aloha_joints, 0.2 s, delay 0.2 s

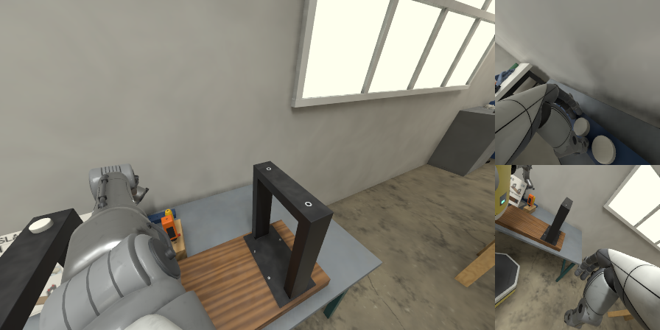R joints 97 132 -92 114 -43 74 124, 336 -455 1164, 0 0 -100, 59 81 0, 68, tips 12 8 134, 24 93 135, 7 93 135, -12 94 131. L joints 19 86 -116 35 -40 36 -97, 97 949 706, -3 -2 -100, 71 -70 -1, 45, tips 14 -20 134, 25 -81 136, 7 -81 135, -11 -43 71. Torso joints 691. Base. Head 45 30. Camera 115 65 1415, 61 61 -50, 71 -71 0
[0.332, 1.498, -2.033, 0.618, -0.701, 0.634, -1.691, 0.43, 0.014, -0.020, 0.134, 0.025, -0.081, 0.136, 0.007, -0.081, 0.135, -0.011, -0.043, 0.071, 1.699, 2.308, -1.602, 1.983, -0.754, 1.290, 2.161, 0.66, 0.012, 0.008, 0.134, 0.024, 0.093, 0.135, 0.007, 0.093, 0.135, -0.012, 0.094, 0.131, 0.691, 0.000, 0.000, 0.000, 0.784, 0.523]

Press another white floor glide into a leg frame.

[0.330, 1.497, -2.031, 0.615, -0.698, 0.635, -1.695, 0.33, 0.015, -0.025, 0.134, 0.025, -0.074, 0.136, 0.007, -0.075, 0.135, -0.011, -0.043, 0.071, 1.699, 2.308, -1.601, 1.984, -0.754, 1.290, 2.162, 0.66, 0.012, 0.009, 0.134, 0.024, 0.092, 0.135, 0.007, 0.093, 0.135, -0.012, 0.094, 0.131, 0.691, 0.000, 0.000, 0.000, 0.783, 0.523]
